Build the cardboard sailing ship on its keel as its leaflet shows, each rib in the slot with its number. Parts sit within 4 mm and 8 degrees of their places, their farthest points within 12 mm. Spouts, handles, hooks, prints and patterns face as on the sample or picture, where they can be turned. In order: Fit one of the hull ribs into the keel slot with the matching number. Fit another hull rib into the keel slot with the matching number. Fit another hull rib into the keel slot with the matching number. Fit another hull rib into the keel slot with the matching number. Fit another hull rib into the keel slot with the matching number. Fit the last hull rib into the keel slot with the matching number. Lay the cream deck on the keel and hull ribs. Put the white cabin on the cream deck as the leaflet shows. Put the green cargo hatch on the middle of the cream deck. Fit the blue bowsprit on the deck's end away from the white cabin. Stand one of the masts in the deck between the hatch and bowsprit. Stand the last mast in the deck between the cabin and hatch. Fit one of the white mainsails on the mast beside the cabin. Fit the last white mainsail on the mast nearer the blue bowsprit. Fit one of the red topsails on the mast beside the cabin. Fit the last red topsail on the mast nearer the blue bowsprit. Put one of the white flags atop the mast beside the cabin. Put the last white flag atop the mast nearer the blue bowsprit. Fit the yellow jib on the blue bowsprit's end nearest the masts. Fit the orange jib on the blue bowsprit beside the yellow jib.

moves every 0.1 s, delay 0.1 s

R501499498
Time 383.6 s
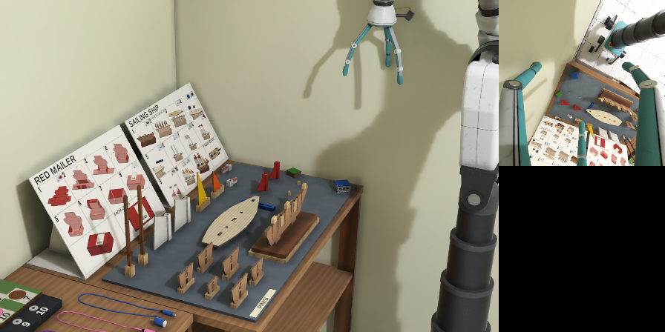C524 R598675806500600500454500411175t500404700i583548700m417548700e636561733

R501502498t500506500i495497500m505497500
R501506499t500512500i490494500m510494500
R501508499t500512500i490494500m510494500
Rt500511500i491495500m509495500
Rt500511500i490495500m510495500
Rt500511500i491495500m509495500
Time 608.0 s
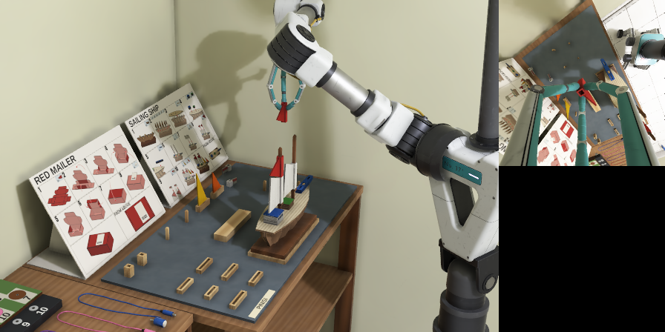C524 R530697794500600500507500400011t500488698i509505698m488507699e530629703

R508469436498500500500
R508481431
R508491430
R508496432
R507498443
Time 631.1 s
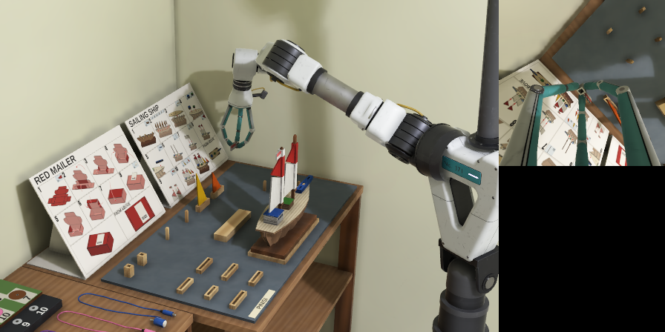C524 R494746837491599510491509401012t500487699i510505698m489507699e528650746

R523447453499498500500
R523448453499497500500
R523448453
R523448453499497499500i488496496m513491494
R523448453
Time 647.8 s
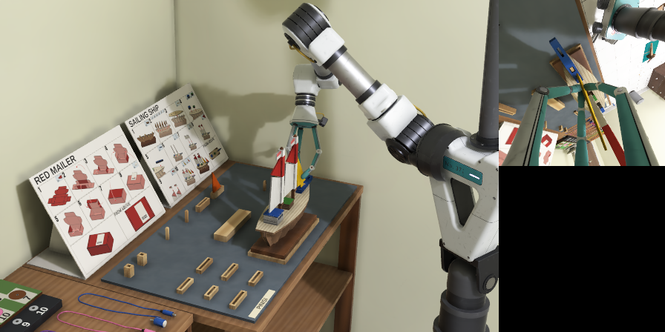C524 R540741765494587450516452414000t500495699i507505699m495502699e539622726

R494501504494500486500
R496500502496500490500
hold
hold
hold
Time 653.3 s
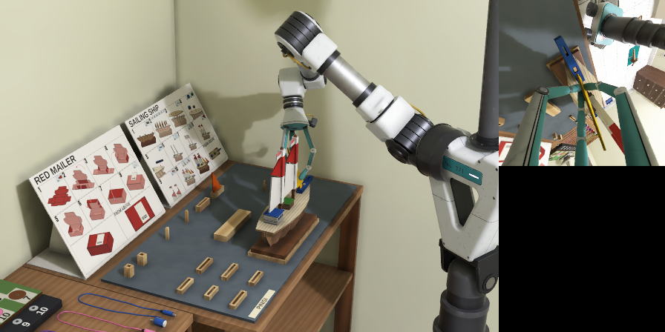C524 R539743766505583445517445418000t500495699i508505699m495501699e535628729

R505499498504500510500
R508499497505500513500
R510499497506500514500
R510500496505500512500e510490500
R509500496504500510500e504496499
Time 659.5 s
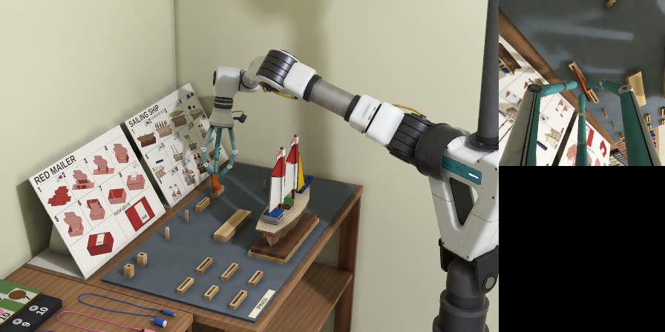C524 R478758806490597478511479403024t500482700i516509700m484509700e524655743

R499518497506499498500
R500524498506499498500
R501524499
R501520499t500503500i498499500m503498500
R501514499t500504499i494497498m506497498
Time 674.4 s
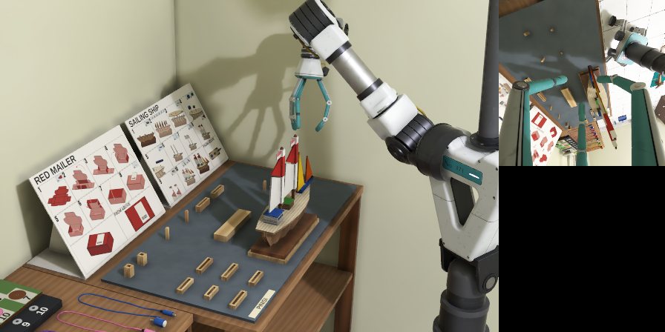C524 R544716797492595469532473409070t500459700i536521700m464521700e544619730

done
